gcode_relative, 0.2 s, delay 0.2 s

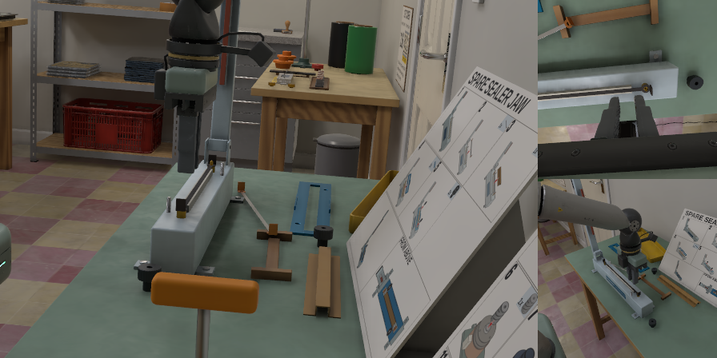R 457 -60 126, 0 0 -100, -1 -100 0, 18. Base. Camera 624 -1091 360, -6 97 -23, 99 8 7

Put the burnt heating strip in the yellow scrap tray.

G91 G1 X-1.0 Y-12.4 Z-6.8
